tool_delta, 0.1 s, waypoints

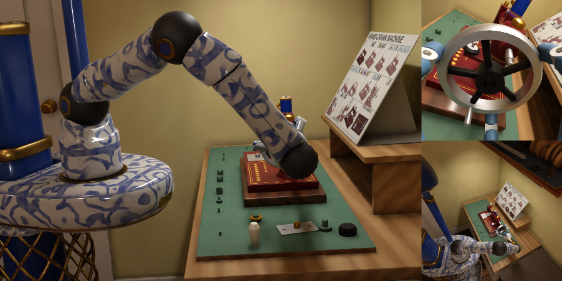R 156 301 1181, 2 12 99, 100 7 -3, 109, tips 0 -64 147, 52 31 147, -55 31 147. Base. Camera 482, -2 23 97, 100 7 0

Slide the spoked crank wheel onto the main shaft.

R506533523500513491484t500530498i464478494m540478494 B500500500
